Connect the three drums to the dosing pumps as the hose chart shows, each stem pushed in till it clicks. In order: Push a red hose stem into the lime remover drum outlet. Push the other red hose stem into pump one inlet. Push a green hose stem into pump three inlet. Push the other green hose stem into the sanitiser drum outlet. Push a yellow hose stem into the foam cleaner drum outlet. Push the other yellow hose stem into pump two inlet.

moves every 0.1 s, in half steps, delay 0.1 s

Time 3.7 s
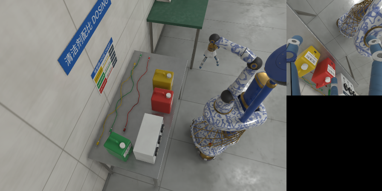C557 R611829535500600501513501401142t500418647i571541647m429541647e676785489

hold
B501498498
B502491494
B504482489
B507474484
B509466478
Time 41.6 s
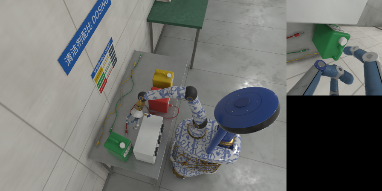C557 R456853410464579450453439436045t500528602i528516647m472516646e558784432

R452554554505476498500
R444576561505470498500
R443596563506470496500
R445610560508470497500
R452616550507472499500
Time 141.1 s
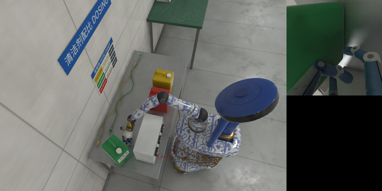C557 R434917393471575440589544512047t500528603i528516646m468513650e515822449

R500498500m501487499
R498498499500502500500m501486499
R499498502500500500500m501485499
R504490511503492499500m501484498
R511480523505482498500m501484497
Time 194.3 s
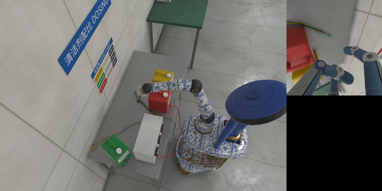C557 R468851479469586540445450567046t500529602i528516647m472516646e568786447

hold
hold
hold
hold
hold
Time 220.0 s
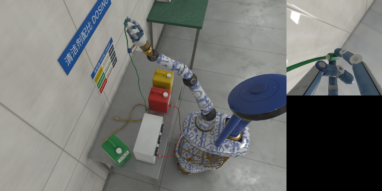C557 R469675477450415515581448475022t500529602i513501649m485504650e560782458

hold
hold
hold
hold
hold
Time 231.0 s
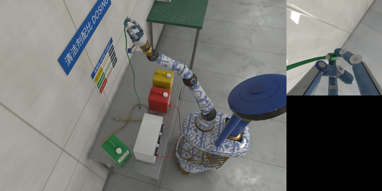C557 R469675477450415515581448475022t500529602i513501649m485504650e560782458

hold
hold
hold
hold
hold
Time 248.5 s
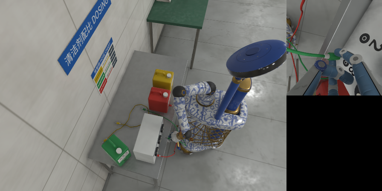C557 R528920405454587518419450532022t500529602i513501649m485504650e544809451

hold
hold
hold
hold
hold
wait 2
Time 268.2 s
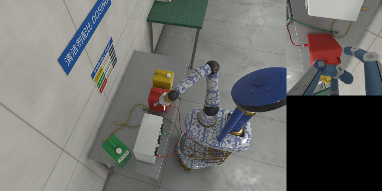C557 R509852454464590527429456554046t500528603i528516646m472516647e599776477

R503500521 B498510500
R502498519 B498509500
R500500518 B498509500
R501500516 B498508500
R502500514 B498507500
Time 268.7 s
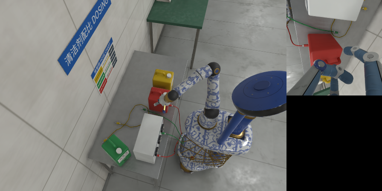C557 R509852453464590527429456554045t500528603i528516646m472516647e601778475

R500500513 B499506500
R500498509 B499505500
R499498506 B499504500
R502500505
hold
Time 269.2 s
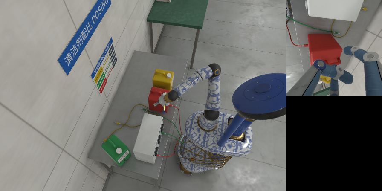C557 R509852453465590527429456554046t500528603i528516646m472516647e602779473

R499500502
hold
hold
hold
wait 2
R499500502
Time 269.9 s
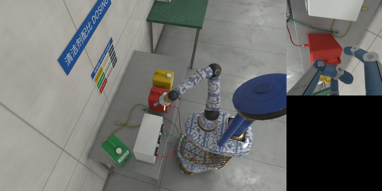C557 R509852453464590527429455554046t500528603i528516646m472516647e602779473

R492502503501500503500
R480504508502498505500
R465506516503496508500
R452508523503496513500e479508510
R441512528505494516500e475512514
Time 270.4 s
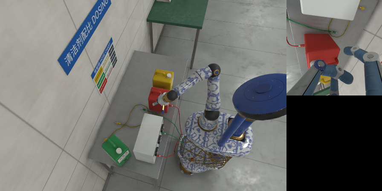C557 R505852455461588527430453553046t500528603i528516646m472516647e600779473

R428516531508490520500
R420522533509486522500
R415526535511482523500
R413532534511476522500e456514507
R413542530514472521500e450514501
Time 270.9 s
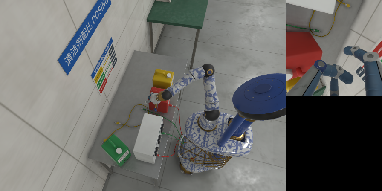C557 R485857464445579528434438542046t500528603i528516646m472516647e591783476

R415550522515466519500e445516499
R420560511512462515500e442516495
R429564498504462513500e441516488
R440564481487464512500e443512480
R455554470466472505500e448508474
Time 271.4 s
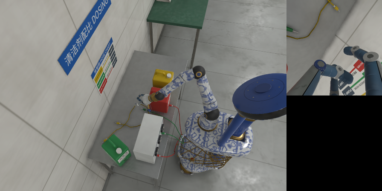C557 R463871468428567517435426516046t500528603i528516646m472516647e576787475

R469536464447484498500e454504467
R480512461436492490500e462500465
R490490463434498484500
R505484469438500473500
R516482481448498465500e464498452
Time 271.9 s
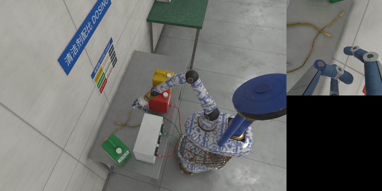C557 R455878458430567476430440538046t500528603i528516646m472516647e564787467

R527488496465496458500e459500448
R532500512487496455500e459504448
R537510528507494454500e459508448
R537512541522494457500e462510447
R535506547530496459500e465510446
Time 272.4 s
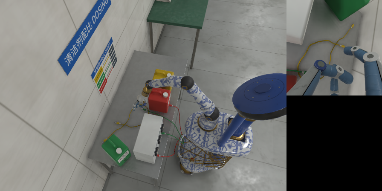C557 R463877458457580459415479547046t500528603i528516646m472516647e555788454

R533496550532500463500e468510448
R529486549534502468500e476508450
R525476544534502473500e481508454
R521472538532504476500e483506458
R518470531528504481500e485506463
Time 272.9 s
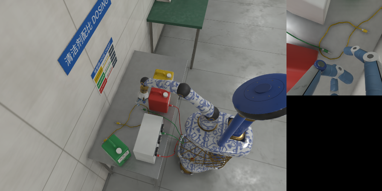C557 R472876471484597483410493543045t500528603i528516646m472516647e548789442

R515472523522504484500e490504470
R510478516517504488500e493504478
R506486510511502492500e494504486
R502494505
R501498503503500499500
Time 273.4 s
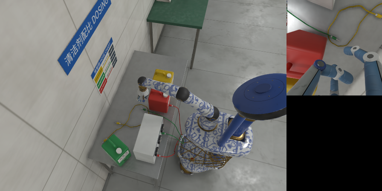C557 R476870477496600501411497546046t500528603i528516646m472516647e546790435

hold
hold
R493524505497500496500
R487552512496500491500
R479584519494500486500
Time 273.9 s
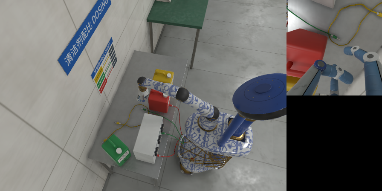C557 R475871477498600501411497546046t500528603i528516646m472516647e545792435

R479604523492500485500
R479620523492500485500
R484624523493500487500
R486620518495500488500
R491606513496500491500
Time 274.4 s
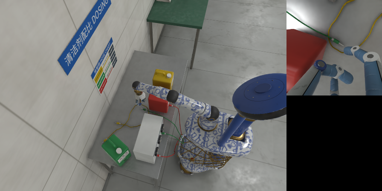C557 R471898482512599494412513545046t500528603i528516646m472516647e531814445

R495584506496500495500
R497556505496500498500
R499528502
hold
R500500500
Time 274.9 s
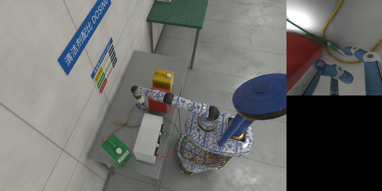C557 R469917484517598491413520545045t500528603i528516646m472516647e526831452

hold
R500500500
R505510498
R512522495
R517532493
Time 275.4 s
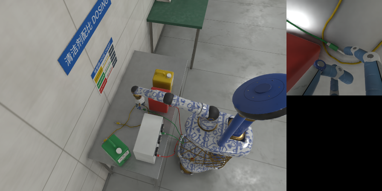C557 R470918484517598491413519545046t500528603i528516646m472516647e526831451

R518538491
R515542492502502501500
R511540496
R505534498
R502526501
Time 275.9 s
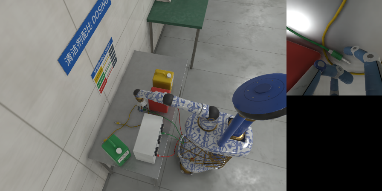C557 R474928483517598492413519545046t500528603i528516646m472516647e526831449

R500512500
hold
R501500498
hold
R500500500m500500499
Rm499499499
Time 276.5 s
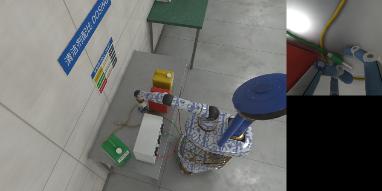C557 R474932482517598492413518546045t500528603i528516646m473516647e525833450

Ri491495503m504497500
Ri497498500m509495502
Ri491495502m509495502
Ri491495502m509495502
Ri491495501m509495501
Ri490496501m510494500
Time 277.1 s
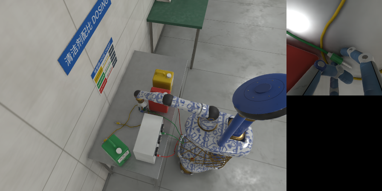C557 R474931483516598492413518546033t500528603i520511649m480511648e525833450

Ri490496500m512493497
Ri489496500m515492495
Ri487496497m516493493
Rm516497494
Rm514500495
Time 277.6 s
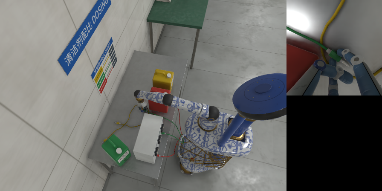C557 R474931483516598492413518546023t500528603i515507652m487503649e525832450

Ri487496496m513502496
Ri487495495m513502496
R503504499m513502496
R503502499i487494495m513502496
R503500499
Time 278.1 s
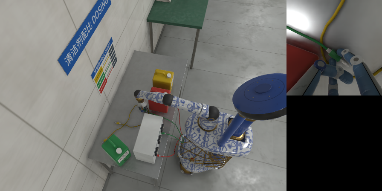C557 R474931483516598492413518546023t500528603i515507652m487503650e525832450

Ri486494494m513502496
R500500500
hold
Ri485497495
Ri485498495m512499495
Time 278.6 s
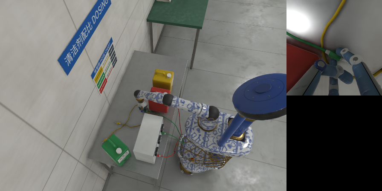C557 R474931483516598492413518546023t500528603i515504652m487505650e525833450

hold
R496498498
R489496495501498498500
R483494489501496498500
R477496488500496500500
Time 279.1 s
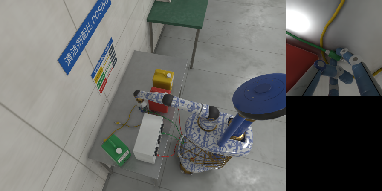C557 R473930482517598492413519545023t500528603i515504652m487505650e525833449

R475498487499496502500
R475502487500496500500
R477504488500496500500
R482506491
R489504495499498502500
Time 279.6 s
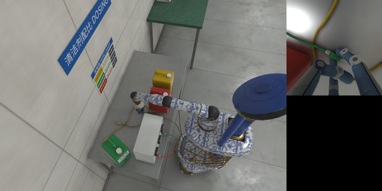C557 R467930479518598493411519542023t500528603i515504652m486505650e524840449

hold
hold
hold
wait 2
Ri509506500m491506499
Ri508507500
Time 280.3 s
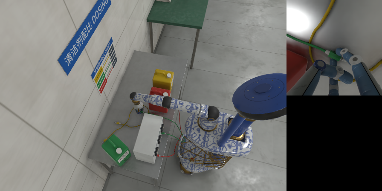C557 R465931478517598492411519541023t500528603i515504652m486505650e524842450

Ri508508500m492507499
Ri508508499m489507500
Ri508508498m493504500
Ri509506498m496501501
Ri507503500
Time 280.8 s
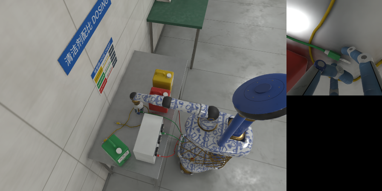C557 R465931478517598492411519541042t500528603i525514650m473514649e524842450

R500500500i502499500m501500500
Ri499499499m500501498
Ri496498498
Ri496498498
Ri499500499m499501499
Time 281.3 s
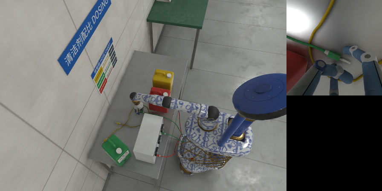C557 R465931478517598492411519541043t500528603i526514648m473515648e524842450

Ri501501499m499501499
R503494499503498508500i502502499
R505490498506496519500e504424462
R509490496511494528500e510404454
R511496496514494534500m500501500
R511500496515492537500
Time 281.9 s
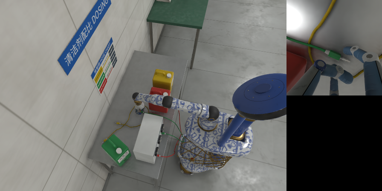C557 R466930478506600497408507539045t500528603i528515647m472515647e525830444

R511502496515492537500
R511504496513492536500
R512504499513494536500
R510504498513494536500
R510504498512494533500
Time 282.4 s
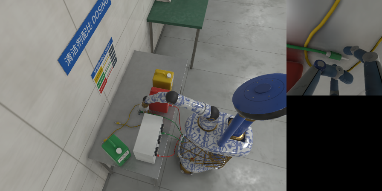C557 R467931477473596508410471532045t500528603i528516647m473516647e532811443

R507504499511494526500
R504500500508496520500
hold
R499498502500498504500
hold
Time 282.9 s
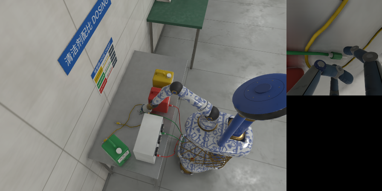C557 R469931477453587515416451525045t500528603i528516647m473516647e540807459

hold
R500506500499500502500
R499510502499502502500
R499510502
R499508502
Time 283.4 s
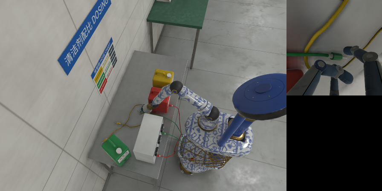C557 R468932477452587515417450525045t500528603i528516647m473516647e540808461

hold
hold
hold
hold
Ri491495502m509495502
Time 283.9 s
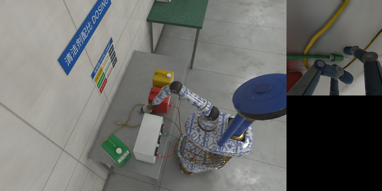C557 R468933477452587515417450526045t500528603i528516647m473516647e539809461

hold
Ri491495502m509494502
Ri489494500m511493500
Ri487493498m513492498
Ri487493497m514492496
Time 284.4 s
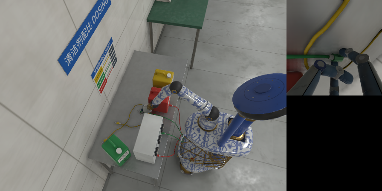C557 R468933477452587515417450526029t500528603i517510649m484510650e539809461

R500502500i486492496m515490494
Ri485492494m515491493
hold
Rm515494494
R503506499498500499500m515495494
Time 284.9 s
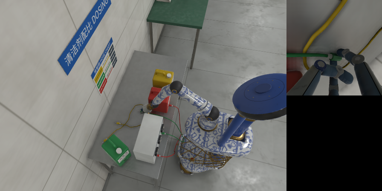C557 R468932478452586515418449525024t500528603i514507650m486506650e540808462

hold
Ri485494494
R502504501
R501500498497496496500
R497492496497492492500
R492478494496488489500
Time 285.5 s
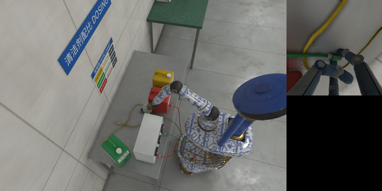C557 R468932477452587514417450525023t500528603i514506650m486506650e540808461

R488462494496484487500
R488446494497482485500
R483430494497482487500
R482416495499484493500
R484402501498486499500
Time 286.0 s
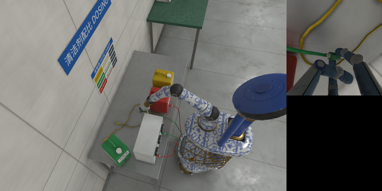C557 R465922475460592506410460514022t500528603i514503650m486503650e539802451

R487392504501490507500
R487386507502496514500
R489382508501500521500e556442491
R491382509501502525500
R494382508503504529500
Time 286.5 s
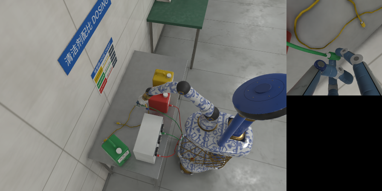C557 R462893476452588504413452508022t500528603i514503650m486503650e550789447

R496382507503506529500
R496380503502508530500
R497384501502508530500
R498384499504506531500
R500382496504506531500
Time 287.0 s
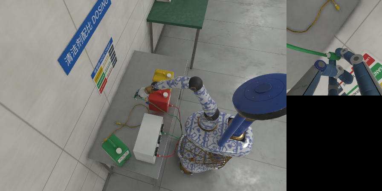C557 R460861478431572510429430511022t500528603i514503650m486503650e569776446

R503382495505506530500
R504384493507506530500
R504392493506506528500
R504400493504506527500
R502420492504502522500e544494520
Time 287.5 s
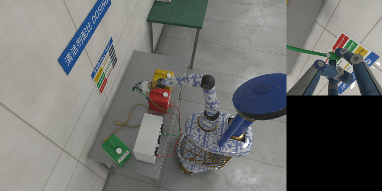C557 R460831477415550517451414510022t500528603i514503650m486503650e586769442

R502438496505502516500e539502538
R501448498503502513500e533504537
R500450496503500513500e527502527
R501452494503500513500e522502523
R503450495503500513500e524504523
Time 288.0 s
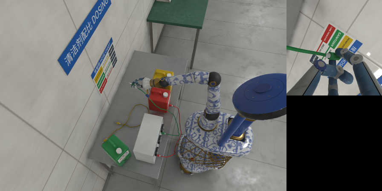C557 R461814475410537521464407508022t500528603i514503650m486503650e595769448

R507426495503502520500e532504525
R512400490505504525500e541506530
R516384486506504528500e542508532
R519382485508502529500e540512536
R521384486508502529500e534512535
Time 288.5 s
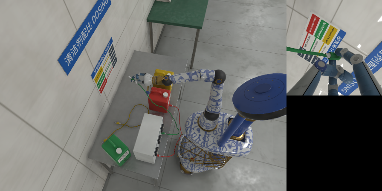C557 R464792473405520525481402505022t500528603i514503650m486503650e604769452

R523384485507502530500e528512532
R526382484508502529500e525514535
R527386482508502529500
R529386483508502529500
R530386481508500529500
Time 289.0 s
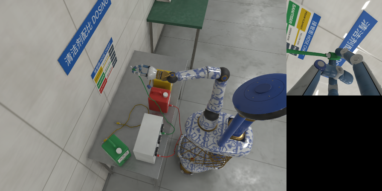C557 R470761469404494527506400499022t500528603i514503650m486503650e611772459

R532388481509500527500
R533390483509502527500
R533400483508502524500
R529410483507500522500
R525420486505500521500
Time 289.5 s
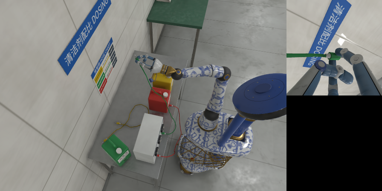C557 R479732465408471527528404492022t500528603i514503650m486503650e614773460

R524428488504500518500
R522440489503500515500
R517450488504500513500
R513462493504500509500
R509472496504500506500
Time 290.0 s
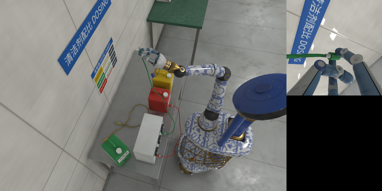C557 R486714462414457526542410488022t500528603i514502650m486503650e613773460

hold
R501496498
hold
hold
hold
